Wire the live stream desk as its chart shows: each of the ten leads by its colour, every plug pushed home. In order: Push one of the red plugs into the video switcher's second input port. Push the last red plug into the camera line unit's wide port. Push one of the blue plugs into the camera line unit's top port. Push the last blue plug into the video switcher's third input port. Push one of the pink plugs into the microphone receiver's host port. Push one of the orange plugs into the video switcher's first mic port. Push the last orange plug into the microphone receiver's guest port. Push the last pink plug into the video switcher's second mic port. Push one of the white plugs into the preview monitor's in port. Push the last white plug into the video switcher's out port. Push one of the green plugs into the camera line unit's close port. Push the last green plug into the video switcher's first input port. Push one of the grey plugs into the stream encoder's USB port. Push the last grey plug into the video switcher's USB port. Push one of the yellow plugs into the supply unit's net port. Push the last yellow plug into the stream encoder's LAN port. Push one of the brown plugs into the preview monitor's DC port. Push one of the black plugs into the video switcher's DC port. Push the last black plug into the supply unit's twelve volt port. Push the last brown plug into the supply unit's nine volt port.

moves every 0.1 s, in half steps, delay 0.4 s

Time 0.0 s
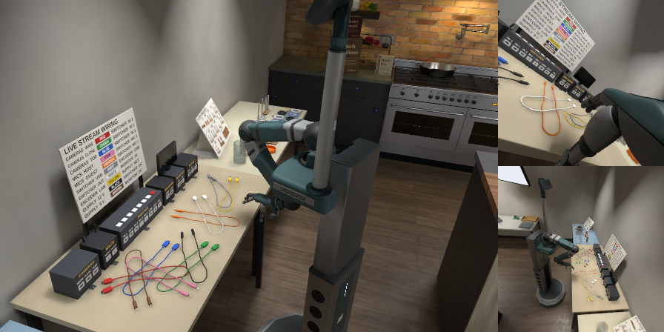C529 R522778640461588528433453558096t515488623i521606624m504606625e515682651

hold
R493500505
R482500514
R468500522
R453498533500498500500
R450488536494498491500
R457474530481498477500
R468452524471500463500
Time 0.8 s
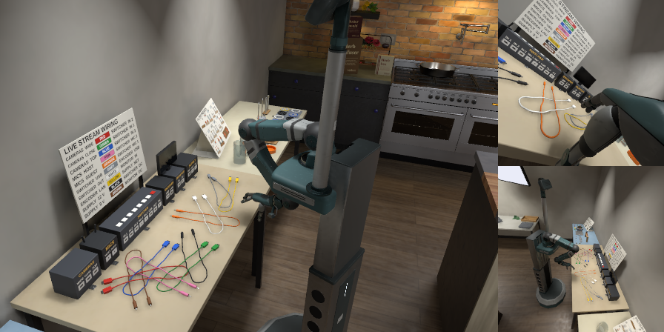C529 R519778642462588527433453558096t515488623i521606624m504606625e514680651

R477432517463500452500
R484418511460500448500
R488404510462500450500
R488390510463500452500
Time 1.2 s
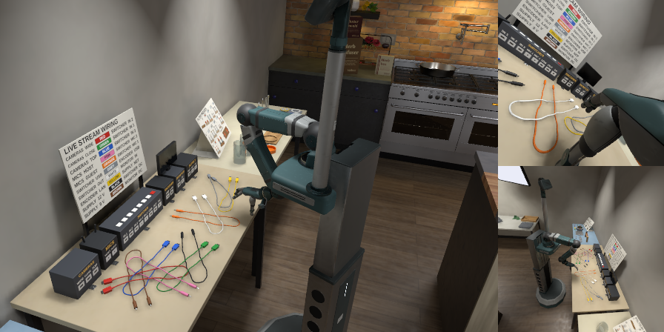C529 R510775649471594519428466560096t515488623i521606624m504606625e512664652

R488380510470500461500
R486372511478500471500
R488374510487500484500
R488374510495500493500
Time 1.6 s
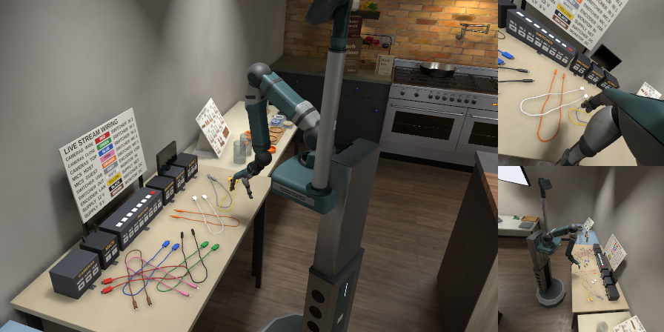C529 R507757650507599492424510564096t515488623i521606624m504606625e522618644

R489374508
R489374508
R487374508
R487378508
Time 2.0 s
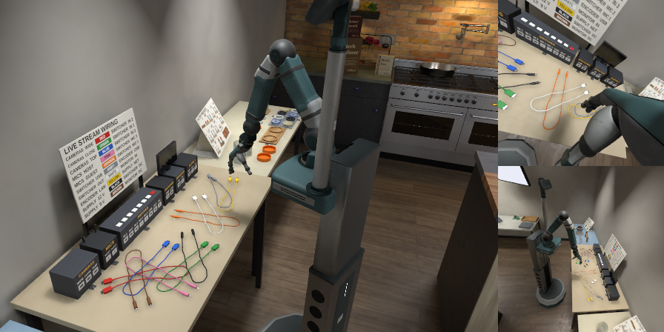C529 R505730652524595478427532561096t515488623i521606624m504606625e542592628

R491400508
R493430505
R494464503
R496488503
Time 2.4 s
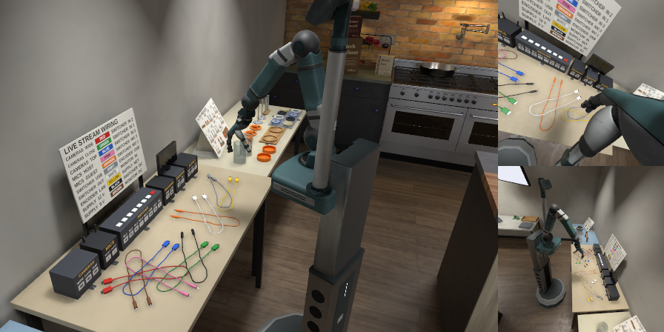C529 R503703653524595478427532561096t515488623i521606624m504606625e561581614

hold
hold
hold
R500504500
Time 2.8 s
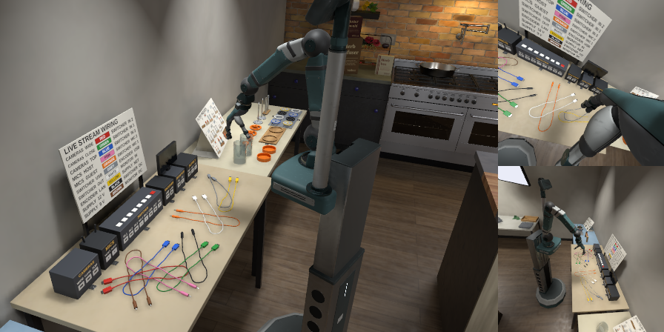C529 R502690654524595478427533561096t515488623i521606624m504606625e569579607

R500512500e500512500
R500520500e500522500
R500528500e502530500
R500534500e500536500
R500544500e498542500
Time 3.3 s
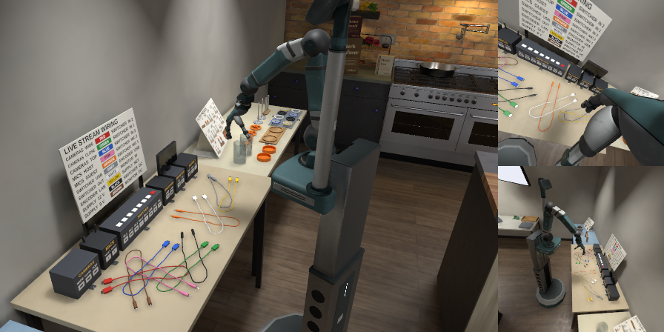C529 R502690654524595478427533561096t515488623i521606624m504606625e569579607

R500550500e496544503
R500554500e495544505
R500546500e496542503
R500540500e500540500
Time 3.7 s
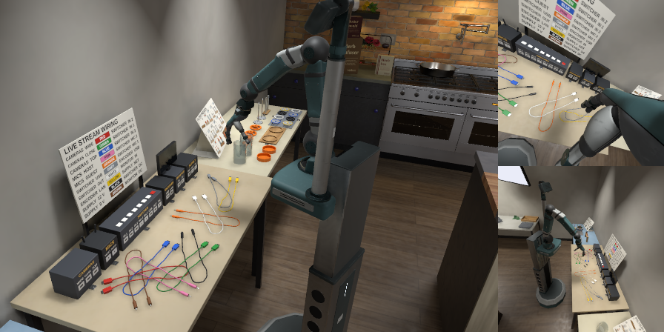C529 R502697654524594478428533561096t515488623i521606624m504606625e569585607

R500538500e500540500
R500538500e502540500
R500540502e500542500
R500542502e500542500
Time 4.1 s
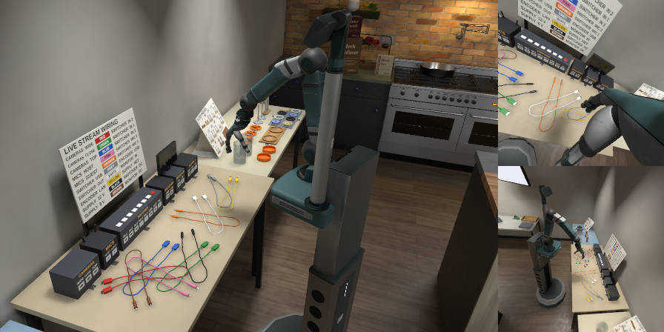C529 R502708654524594478428533561096t515488623i521606624m504606625e568594608

R500540500e500542500
R500538500e502542498
R500540500e502542500
R500542500e500542500
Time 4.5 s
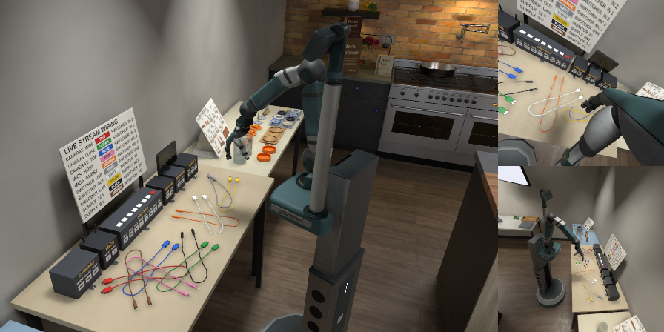C529 R502717654524594478428533561096t515488623i521606624m504606625e568603608

R500544500e500542500
R500544500e500542500
R500542500e500542500
R500540500e500542500
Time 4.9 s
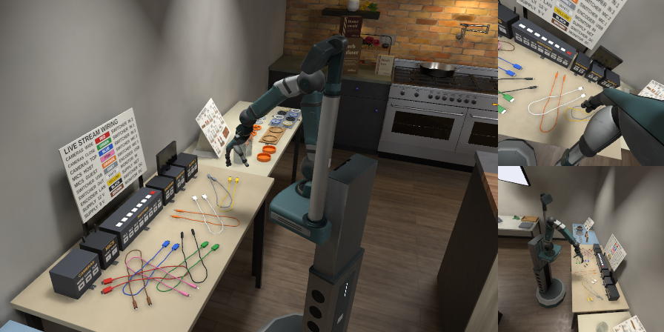C529 R502726654524595478428533561096t515488623i521606624m504606625e568612608

R500542500e500542500
R500542500e500542500
R500542500e500542500
R500540500e502542500
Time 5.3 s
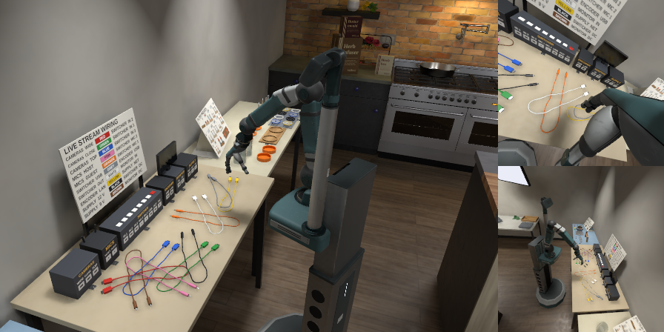C529 R502735654524594478428533561096t515488623i521606624m504606625e568621608

R500540500e502542500
R500542500e500542500
R500542500e500542500
R502542500e502542500
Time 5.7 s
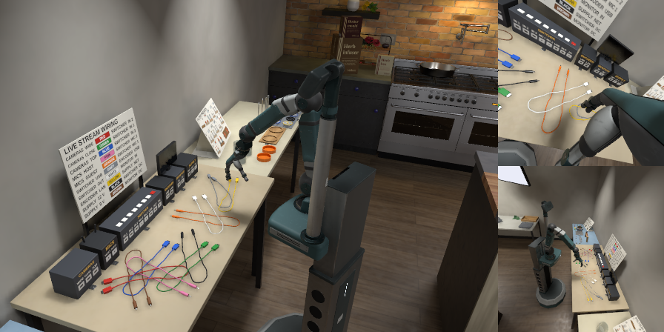C529 R502744654524594478428533561096t515488623i521606624m504606625e568631608

R502540500e502542500
R500538500e502540498
R500532500e504540497
R500524500e505534495
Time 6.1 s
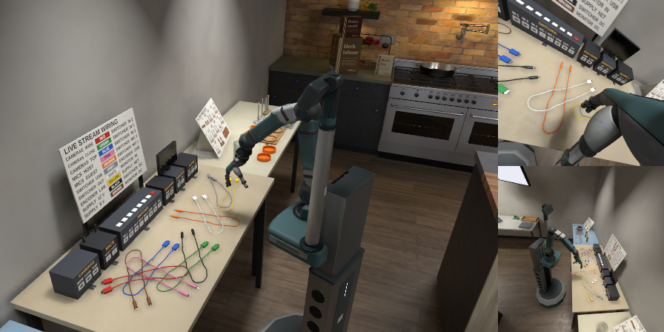C529 R502754654524594478427533561096t515488623i521606624m504606625e568640608

R500514500e504520497
hold
hold
hold
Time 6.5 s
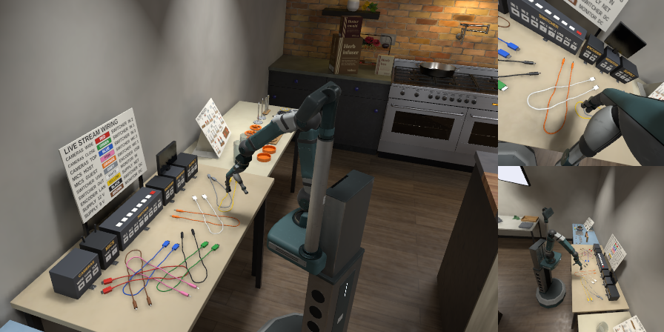C529 R502761654524594478428533561096t515488623i521606624m504606625e569649608

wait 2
Ri499500500m500493500
Ri497500500m500467494
Ri495500500m501444473
Ri495500500m502447456
Rm502469459
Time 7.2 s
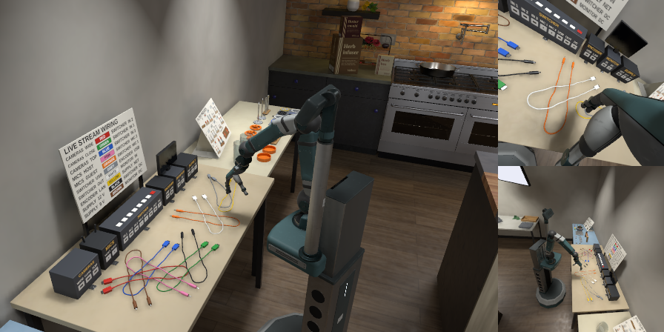C529 R502762654524595478427533561096t515488623i521606624m504606625e569651607

hold
Rm500497491
Rm500500494
Rm500500496
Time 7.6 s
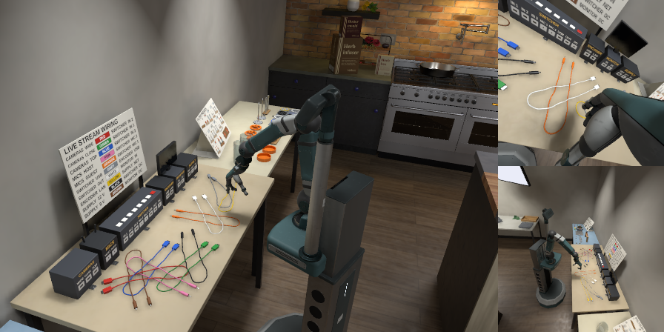C529 R502762654524595478427533561076t515488623i517605624m505553602e569651607

R502500502t500503501i500494501
R515502514501508504500t500512502i500483502
R532504531501522508500t500511501i500483501
R559506552505540513500t500513500i500486500
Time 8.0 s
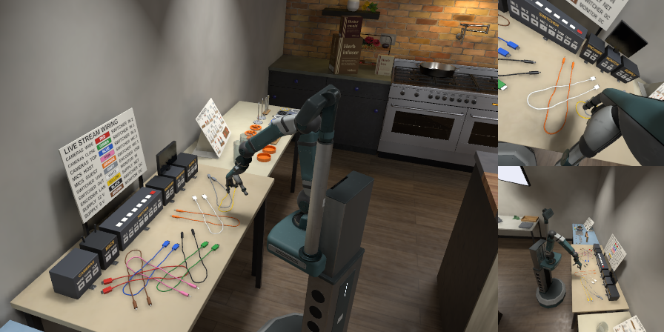C529 R502762654524595478427533561071t515488623i515606624m506543577e569651607

R581508574505554517500t500509500i500488500
R595510586508564521500t500511500i500487500
R600512589510566521500t500513500i500487500
R604514590510564521500t500511500i500495500
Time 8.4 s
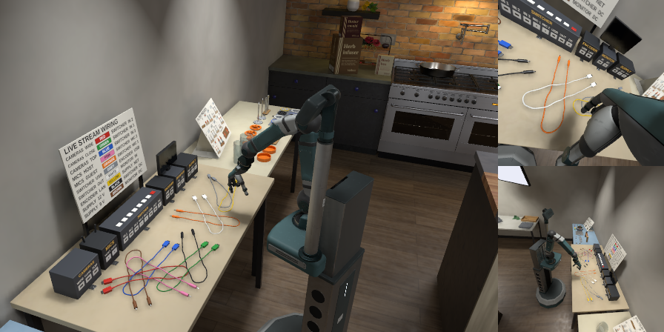C529 R505763657520595477432530566055t515497625i515591626m506543575e571651607

R606512588512562520500t500510500i500496500
R606512588514560520500t500499500
R608514588516560521500t500506499i500489498m500500498
R608514588516558521500t500504500i500499500m501500500
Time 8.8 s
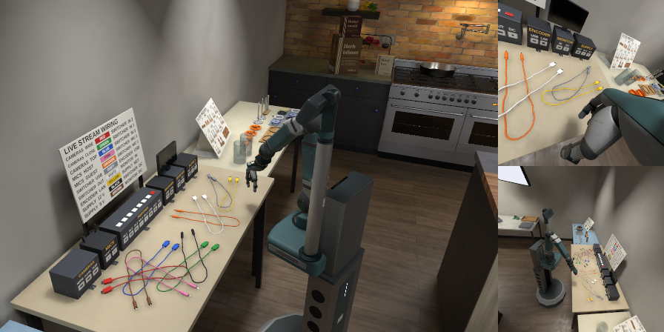C529 R522765673495597478464519591035t515509625i515576625m506543574e576650605

R606514586516554519500m500500501
R605514584518552519500t500505499i500499500m500500501
R605514584520550521500t500501500i500502500
R603514583522546518500
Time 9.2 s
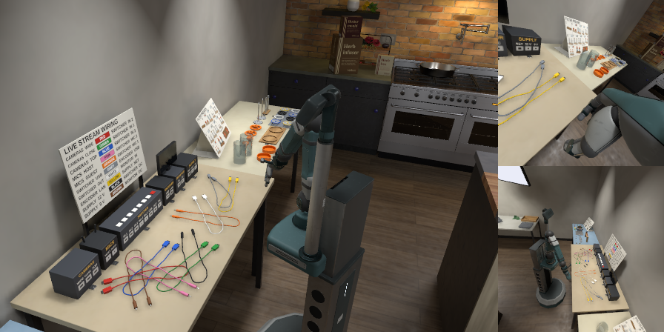C529 R541767692472596494506508600027t515516625i515572625m506543574e576651609

R601514581522542518500
R583512566517534515500
R561510546512524512500
R537504524509514504500
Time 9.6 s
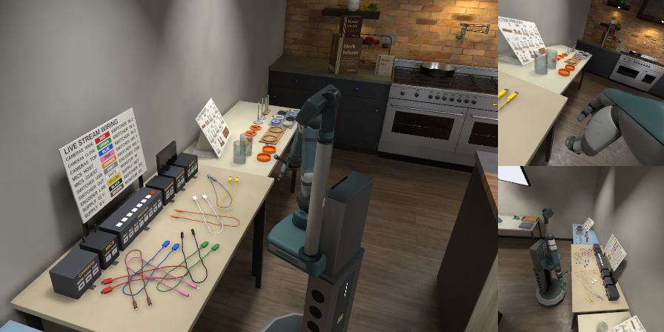C529 R561770710460590519543500590019t515522624i516570625m506543574e578653622

R518502509
R507500503502502500500
hold
R502500500
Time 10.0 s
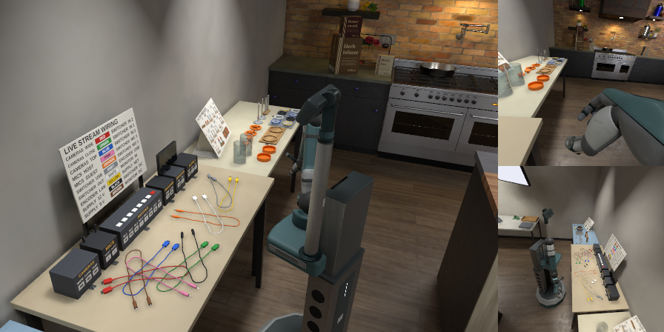C529 R577772725457581539564497577022t515521624i516572625m506543574e581658634

B500500503
B499500510
B498500519
B497500527
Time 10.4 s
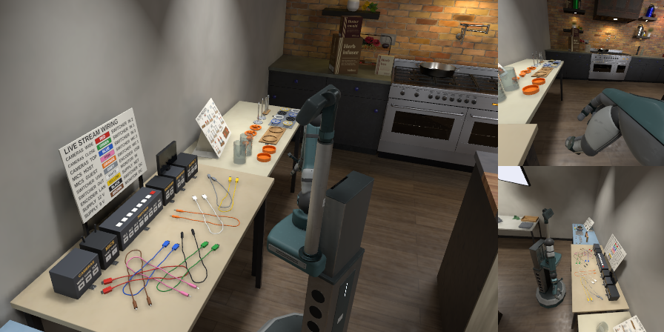C529 R579772726457580542566496575022t515521624i516572625m506543574e582658635

B496500535
R498500500 B495500543
B494500550
B493500557
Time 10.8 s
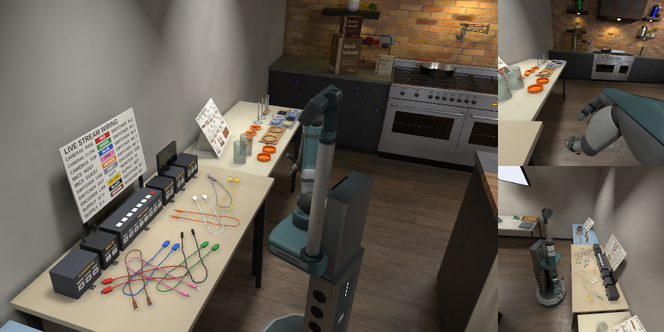C529 R574772725455580540563496578022t515521624i516572625m506543574e581658635

B493500563
R500500498 B492500568
R498500498 B492499572
B491499577
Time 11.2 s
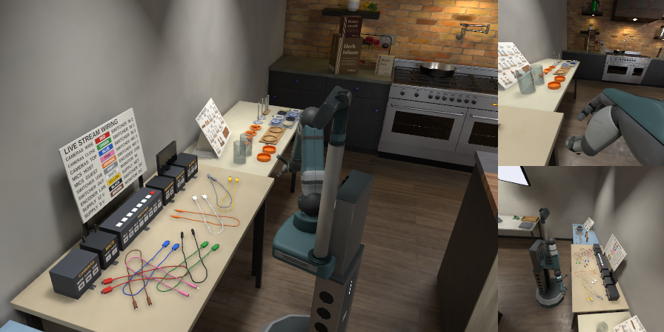C529 R558772721450580534551496586022t515521624i516572625m506543574e577658632

R498500500500500500500 B491499579
B491499581
R500500500 B491499583
B490499584
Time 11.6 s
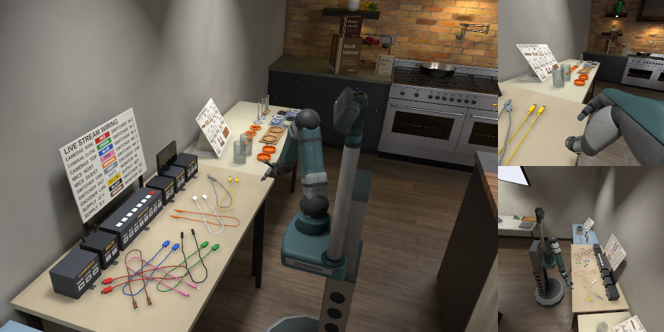C529 R534772709444580523532496595022t515521624i516572625m506543574e572658626

B490499582
B491499581
B491499579
B491499576
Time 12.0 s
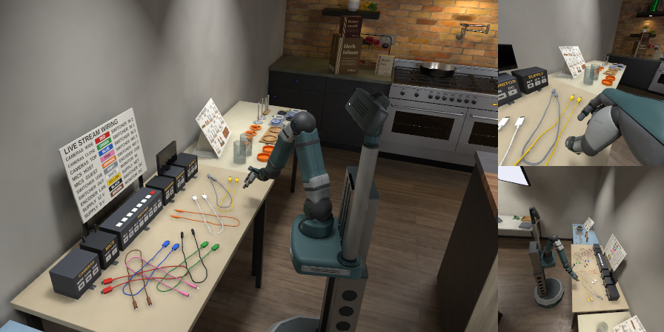C529 R510772689441580508508496600022t515521624i516572625m506543574e567658618

B492499572
B493499567
B493499563
R500500500 B493499557
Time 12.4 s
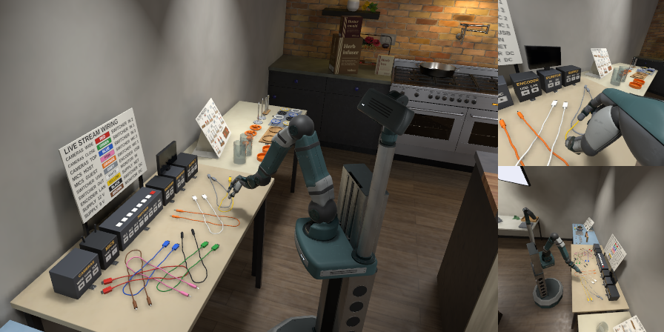C529 R492773664440580494484496599022t515521624i516572625m506543574e564658609

B494499550
B495499542
B497500534
R500500500 B498500526
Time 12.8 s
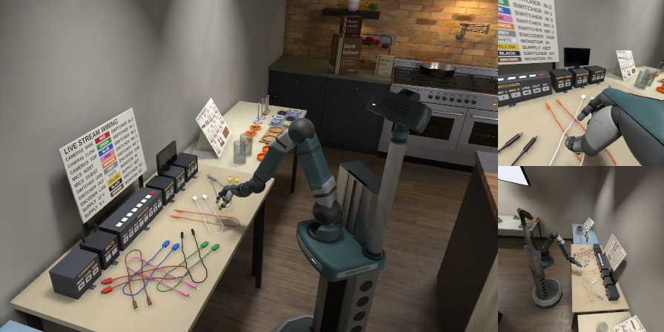C529 R482772641443580482464496593022t515521624i516572625m506543574e563658601

R500500502 B498500519
B498500511
B500500506
B504500509
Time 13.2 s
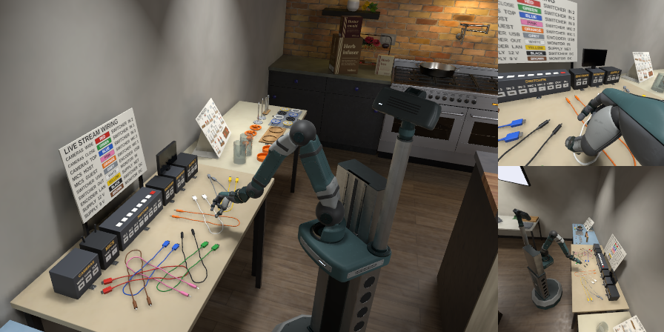C529 R478772626445580475454496589022t515521624i516572625m506543574e564658596

B509500520
B513500532
B517500544
R500500498 B521501553
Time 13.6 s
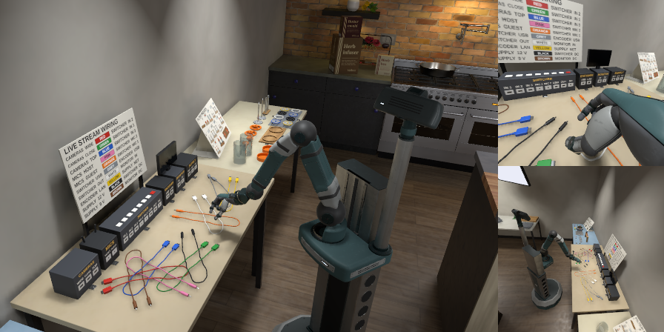C529 R477772622446580473451496587022t515521624i516572625m506543574e564658595

B524501562
B527501569
B529502574
B531502579
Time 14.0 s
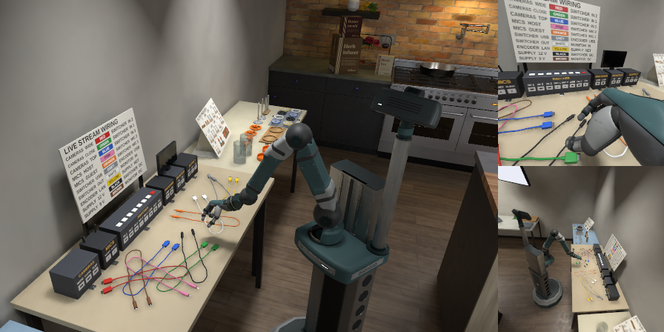C529 R469772605449580468442496582022t515521624i516572625m506543574e559658588

R500500498 B532502581
B532503582
B531503581
B531503577
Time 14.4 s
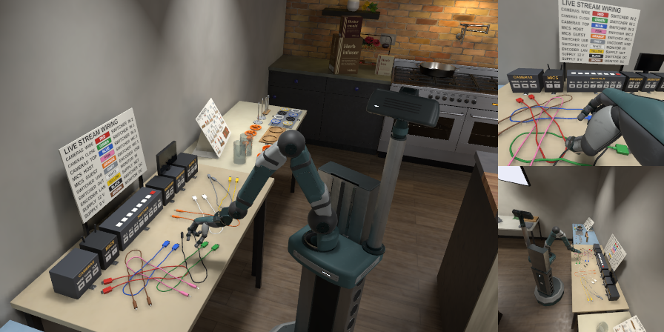C529 R459772569457580458427496568022t515521624i516572625m506543574e551658572

B529502571
B526502565
B523502558
B520501549
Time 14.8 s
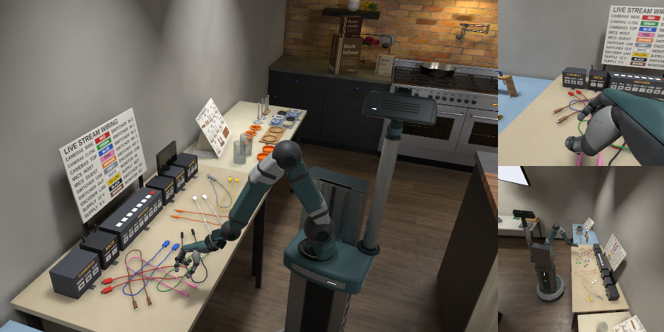C529 R457772525468580449413496549022t515521624i516572625m506543574e545658550

B516501538
R500500502 B512501528
B507501517
R498498502
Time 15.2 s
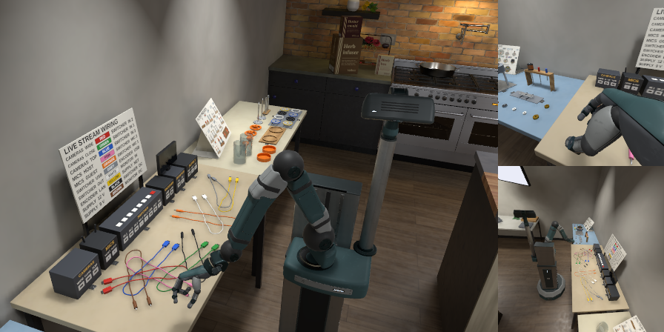C529 R463772491478580444405496531022t515521624i516572625m506543574e545658531

hold
hold
hold
R498500502500502500500 B500500500
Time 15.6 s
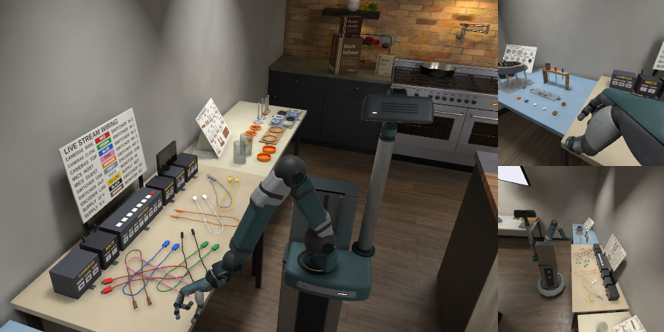C529 R466773478482580443403496524022t515521624i516572625m506543574e546658522

R485504517496506501500
R467508533494514503500
R443514555489522504500
R425518575485530507500
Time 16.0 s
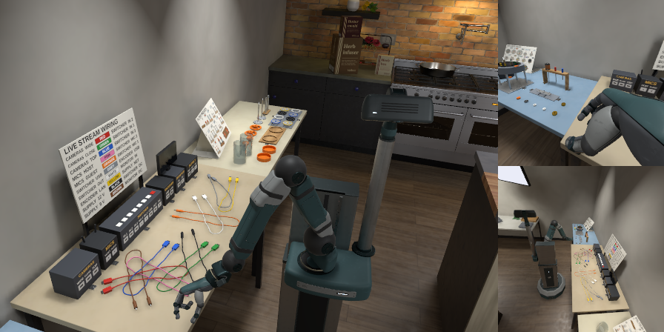C529 R466772479482580443403496524022t515521624i516572625m506543574e546658522

R417520587483532509500
R415520591485532509500
R413520591485530509500
R414520593484530511500
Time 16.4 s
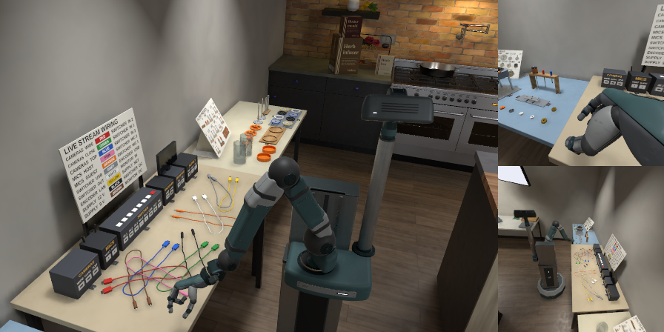C529 R457774487473576441407496537022t515521624i516572625m506543574e541660523

R414522593484528511500
R414522593484528511500
R414520593484526511500
R413520591486524513500
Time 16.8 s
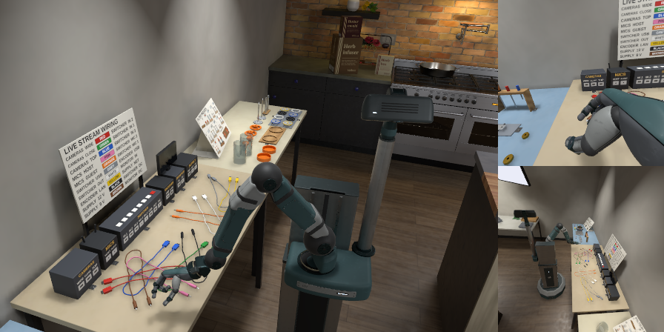C529 R438778505455567440418496557022t515521624i516572625m506543574e528668527

R413522591486522513500
R415522591486522513500
R422524586486520513500
R435526575488516512500
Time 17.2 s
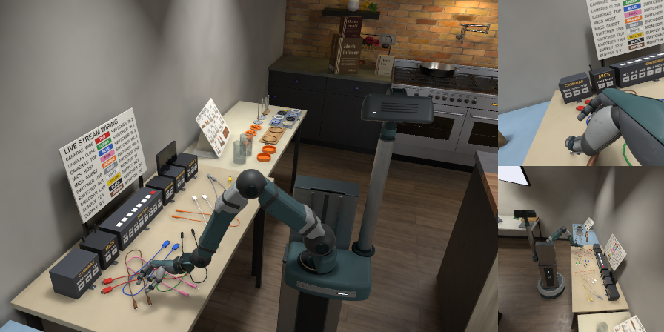C529 R419782523439555443431498572022t515521624i516572625m506543574e516678534

R459526550494510509500
R481522528497506505500
R494512513
R499504506
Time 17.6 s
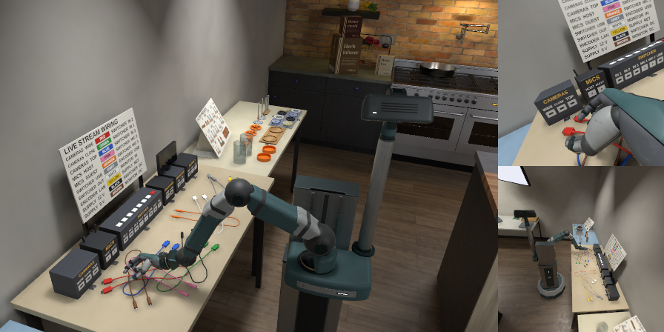C529 R401787541427544448442500581022t515521624i516572625m506543574e506692541

hold
hold
R500486502
R503468506502500498500
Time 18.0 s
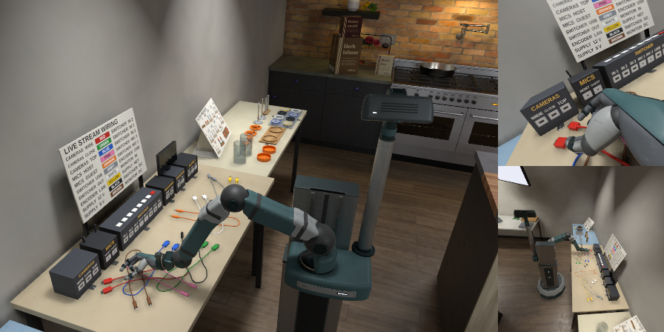C529 R397791546424540449445501583022t515521624i516572625m506543574e502699544

R510442512503500495500
R514422518503502495500
R514428518503502495500
R511448514503500495500
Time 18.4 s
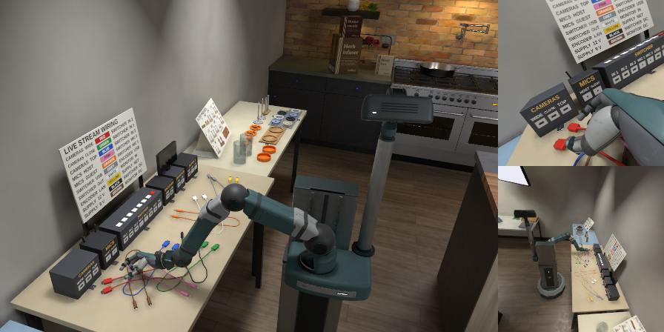C529 R397789547424540449445500583022t515521624i516572625m506543574e503699544

R505472507
hold
R498498500500500500500
R498500500
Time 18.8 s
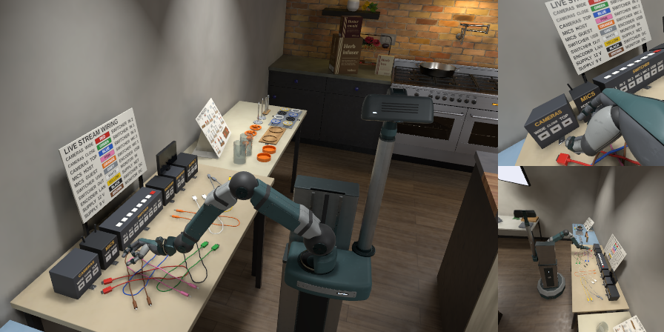C529 R400775550425544451446500584022t515521624i516572625m506543574e510687545

B501500499
B509500489
B523499471
B534499456
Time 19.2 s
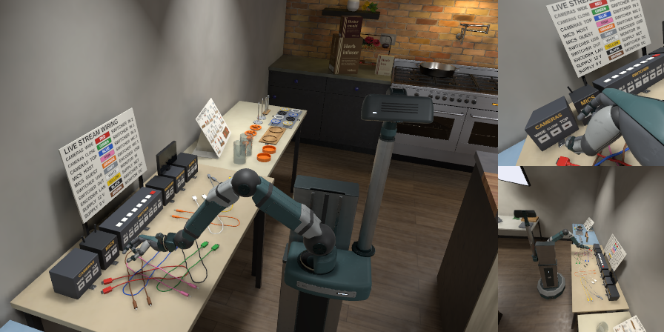C529 R400773551425545452446500584022t515521624i516572625m506543574e512684545

R499502496 B537498454
R500500502 B529499463
B515500482
R502498502 B511500500
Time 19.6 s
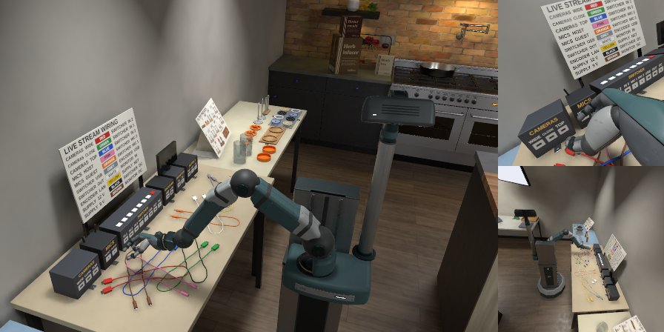C529 R399773555422545456451500587022t515521624i516572625m506543574e510684544

B521500510
B535500515
B539500516
B531500513
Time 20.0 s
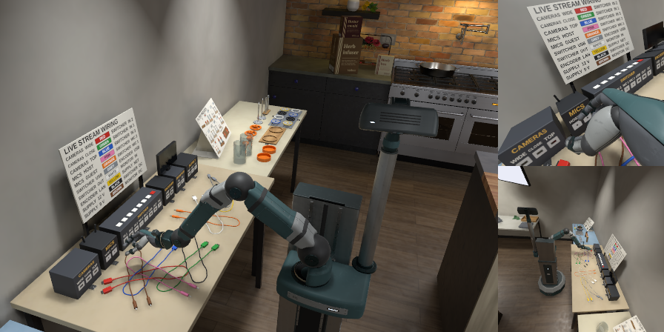C529 R397773561419545463458500591022t515521624i516572625m506543574e507684540

B515500506
R501498506
hold
hold
